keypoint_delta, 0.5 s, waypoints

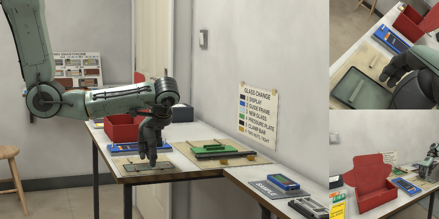R -46 409 1371, 0 100 0, -29 0 96, 62, tips 20 16 149, 31 97 150, 8 96 150, -13 49 80. Camera 1288, 0 18 98, 100 -1 0

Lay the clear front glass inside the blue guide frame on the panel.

R499513500502499496499499504t500500500i500499500m500499500r500500500
